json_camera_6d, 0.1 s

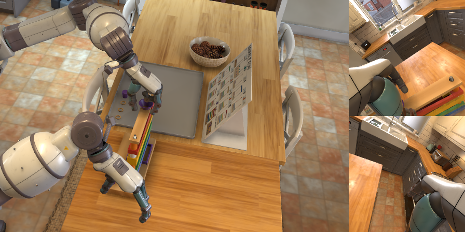R -139 240 1317, -12 75 66, 84 42 -33, 119, tips 21 -14 152, 30 130 154, 6 130 155. L -104 -27 1611, -14 76 64, -98 -21 4, 25, tips 22 -26 153, 22 -89 155, 9 -55 92. Base. Camera 1345, 12 -75 -65
{"right": {"position": [-0.139, 0.240, 1.317], "rotation": [0.521, -0.514, 0.681, 0.845, 0.424, -0.326], "gripper": 0.119, "thumb": [0.021, -0.014, 0.152], "index": [0.030, 0.130, 0.154], "middle": [0.006, 0.130, 0.155]}, "left": {"position": [-0.104, -0.027, 1.611], "rotation": [-0.159, 0.622, -0.766, -0.978, -0.206, 0.035], "gripper": 0.025, "thumb": [0.022, -0.026, 0.153], "index": [0.022, -0.089, 0.155], "middle": [0.009, -0.055, 0.092]}, "base": [0.000, 0.000, 0.000]}

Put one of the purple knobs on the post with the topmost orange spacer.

{"right": {"position": [-0.140, 0.239, 1.317], "rotation": [0.521, -0.517, 0.680, 0.845, 0.424, -0.326], "gripper": 0.119, "thumb": [0.021, -0.014, 0.152], "index": [0.030, 0.130, 0.154], "middle": [0.006, 0.130, 0.155]}, "left": {"position": [-0.117, -0.058, 1.589], "rotation": [-0.142, 0.626, -0.767, -0.980, -0.195, 0.022], "gripper": 0.025, "thumb": [0.022, -0.026, 0.153], "index": [0.022, -0.089, 0.155], "middle": [0.009, -0.055, 0.092]}, "base": [0.000, 0.000, 0.000]}
